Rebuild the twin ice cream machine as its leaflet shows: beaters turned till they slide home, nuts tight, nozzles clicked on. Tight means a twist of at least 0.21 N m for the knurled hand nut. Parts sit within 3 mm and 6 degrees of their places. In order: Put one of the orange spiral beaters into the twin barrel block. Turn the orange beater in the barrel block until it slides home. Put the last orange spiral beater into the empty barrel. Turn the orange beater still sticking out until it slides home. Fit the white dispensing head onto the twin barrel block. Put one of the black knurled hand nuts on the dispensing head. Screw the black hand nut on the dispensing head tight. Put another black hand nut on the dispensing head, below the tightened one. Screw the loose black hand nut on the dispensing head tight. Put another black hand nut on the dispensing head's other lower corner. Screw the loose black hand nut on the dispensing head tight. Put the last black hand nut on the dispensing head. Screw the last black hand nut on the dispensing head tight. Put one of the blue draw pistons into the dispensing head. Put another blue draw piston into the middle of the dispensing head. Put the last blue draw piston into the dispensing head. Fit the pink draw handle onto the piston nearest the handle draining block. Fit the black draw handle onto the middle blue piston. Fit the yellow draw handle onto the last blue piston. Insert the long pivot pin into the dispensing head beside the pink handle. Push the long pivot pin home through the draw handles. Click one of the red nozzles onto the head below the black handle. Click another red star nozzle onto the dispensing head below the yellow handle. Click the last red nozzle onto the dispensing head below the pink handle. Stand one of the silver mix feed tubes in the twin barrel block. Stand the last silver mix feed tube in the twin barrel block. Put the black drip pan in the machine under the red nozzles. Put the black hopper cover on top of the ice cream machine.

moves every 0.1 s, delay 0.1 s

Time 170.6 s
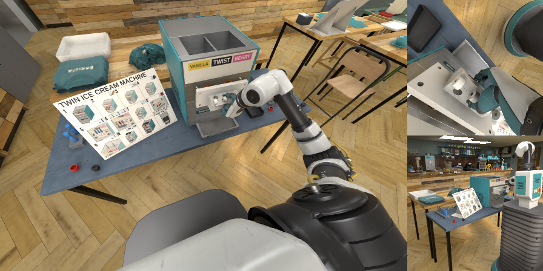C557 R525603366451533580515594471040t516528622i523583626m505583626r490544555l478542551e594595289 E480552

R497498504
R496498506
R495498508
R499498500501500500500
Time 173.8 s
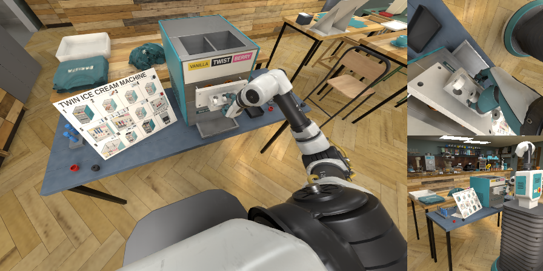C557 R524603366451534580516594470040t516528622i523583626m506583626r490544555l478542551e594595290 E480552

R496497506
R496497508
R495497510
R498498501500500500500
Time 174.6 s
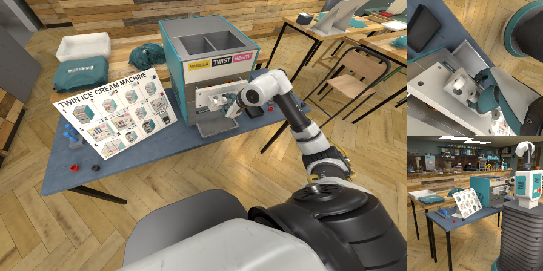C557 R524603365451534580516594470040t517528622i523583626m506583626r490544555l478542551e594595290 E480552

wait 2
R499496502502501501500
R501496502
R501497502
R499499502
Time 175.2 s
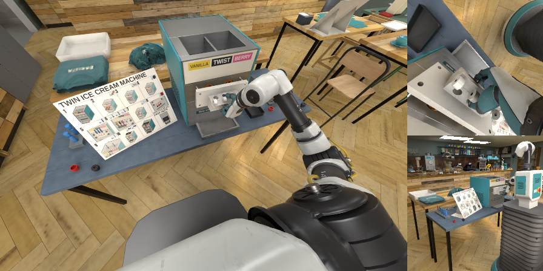C557 R525603366451533580515594470040t516528622i523583626m505584626r490544555l478542551e595594289 E480552

R497500501
R496499501
R495498500
R495495500
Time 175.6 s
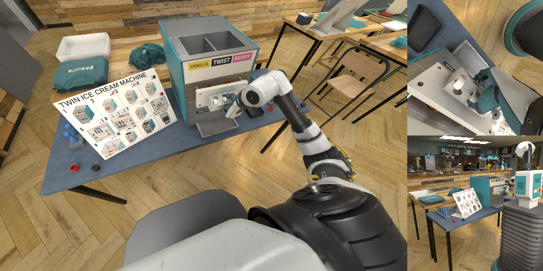C557 R524603366451533581515594471040t516528622i523583626m506583626r490544555l478542551e594595289 E480552

R496494501
R498493501
R500493502
R501494502
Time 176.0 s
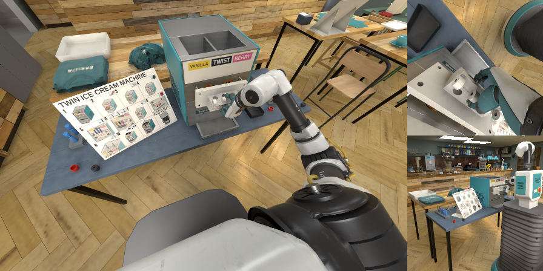C557 R524602365451534580515594470040t516528622i524583626m506584626r490544555l478542551e594595290 E480552

R501496502
R501499502
hold
R498499501
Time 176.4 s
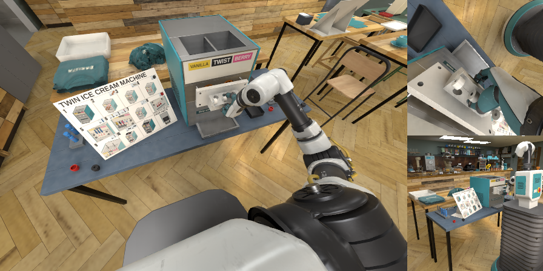C557 R525602366451533581515594470040t516528622i523583626m505583626r490544555l478542551e595594289 E480552

R497498501
hold
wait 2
R497497502
R496497504
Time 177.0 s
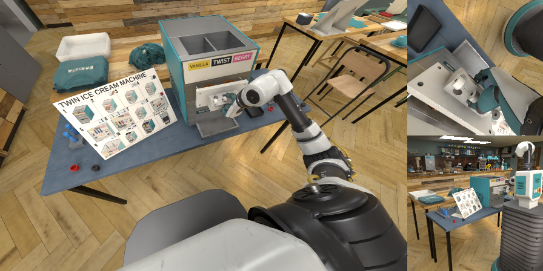C557 R525603366451533581515594471040t516528622i523583626m505583626r490544555l478542551e594595289 E480552

R496497506
R495498508
R494498510
R498498501501500500500
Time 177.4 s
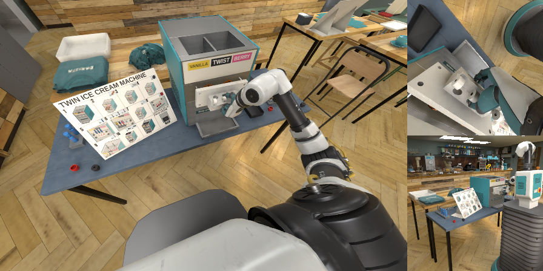C557 R524603366451534580515594470040t516528622i523583626m505584626r490544555l478542551e592596291 E480552

hold
hold
R498497501
hold
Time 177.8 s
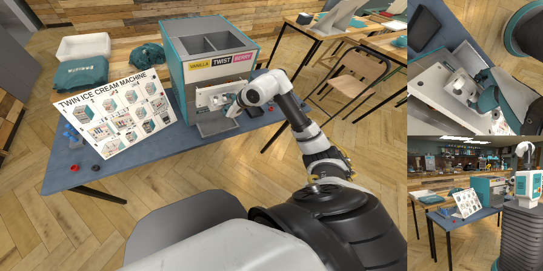C557 R525603365451534580516594470040t517528622i524583626m506583626r490544555l478542551e594595289 E480552

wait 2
R499497502
R501497502
R500499502502501500500
R499500501
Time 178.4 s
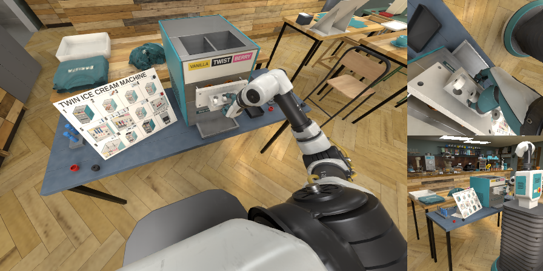C557 R525603366451534580516594470040t516528622i523583626m505583626r490544555l478542551e595594289 E480552

R497500501
R495499500
R494496500
R495494500
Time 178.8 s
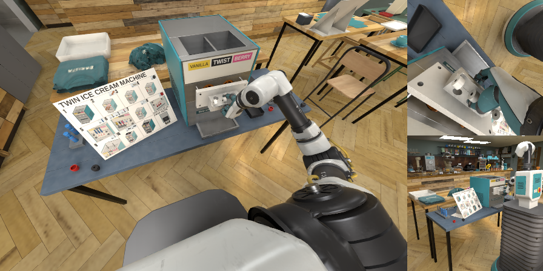C557 R524603365451533581516594471040t516528622i523583626m506583626r490544555l478542551e594596289 E480552

R497493501
R499493501
R500493502
R502494503
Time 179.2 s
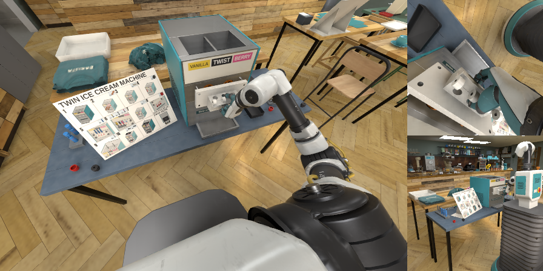C557 R524602365451534580516594470040t516528622i524583626m506584626r490544555l478542551e594595290 E480552

R502497503
R502499502
R499500502
R497499501
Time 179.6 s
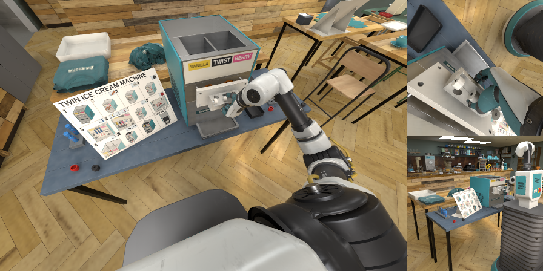C557 R525602366451533581516594471040t516528622i523583626m505583626r490544555l478542551e595594289 E480552

hold
hold
R497497501
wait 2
R497497499
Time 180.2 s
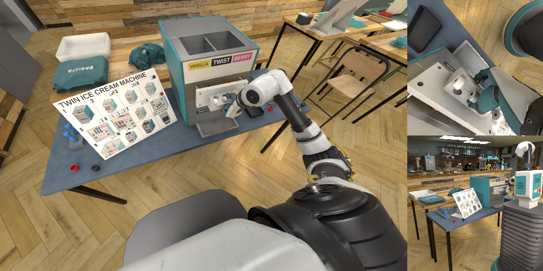C557 R525603366451533581516594471040t517528622i524583626m506583626r490544555l478542551e594595289 E480552

R498497498
R499497497
R500497496
hold
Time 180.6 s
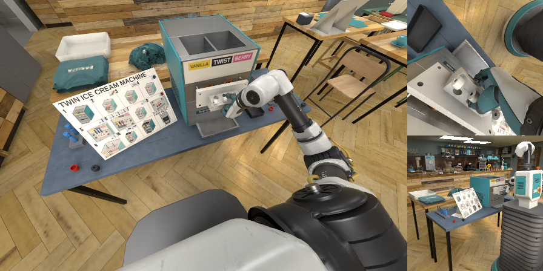C557 R525603365451533581516594471040t517528622i524583626m506583626r490544555l478542551e595594288 E480552

hold
hold
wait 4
R500496498500500500500
R501496498500499499500
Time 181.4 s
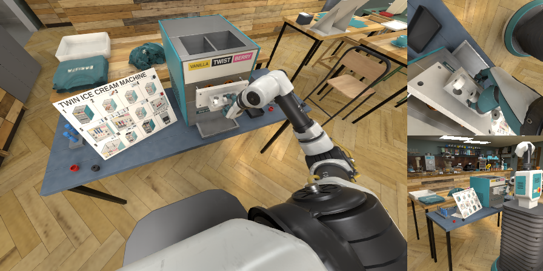C557 R525603364451533581516594471040t517528622i524583626m506583626r490544556l478542551e596594288 E480552

R501495499500499498500
R501496499500499498500
R500496499
hold
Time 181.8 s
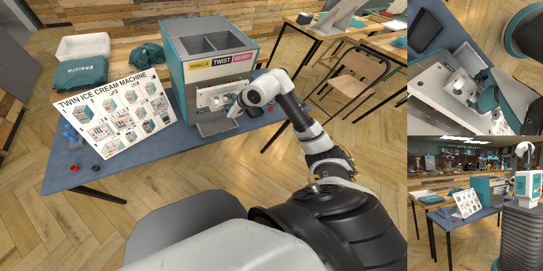C557 R526602364451535580518594470040t517528622i524583626m506583626r490544556l478542551e596593289 E480552

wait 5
R498497499
hold
R497496501
R497496503
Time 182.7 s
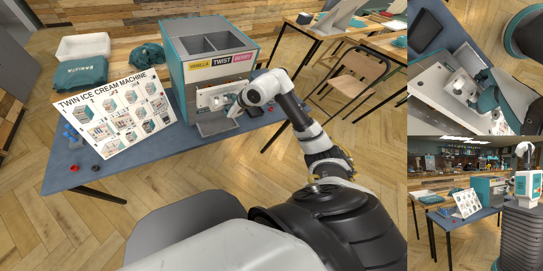C557 R526602365451535580518594470040t517528622i524583626m506583626r490544556l478542551e595594289 E480552

R497496504
R497497504
R497497503
R497497503
